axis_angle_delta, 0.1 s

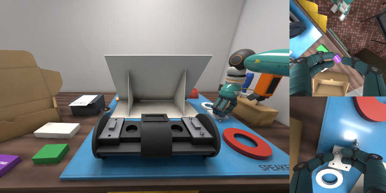R 517 -426 824, -2 0 -100, -21 98 1, 15, tips 0 -17 130, 12 15 131, -12 15 131. L 336 252 998, 1 -1 -100, -63 77 -1, 15, tips 0 17 129, 12 -15 131, -12 -15 131. Base. Head -9 23. Camera 200 -15 1074, 91 -15 -39, -16 -99 0

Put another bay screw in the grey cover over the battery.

right position: 0.0 0.0 -0.2; rotation: 0.56 -0.79 -0.23 0.1; gripper: 1.4; thumb: 0.0 0.1 0.0; index: 0.0 0.0 0.0; middle: 0.0 0.0 0.0
left position: 0.0 0.0 0.0; gripper: 1.5; thumb: 0.0 0.0 0.0; index: 0.0 0.0 0.0; middle: 0.0 0.0 0.0
base: 0.0 0.0 0.0
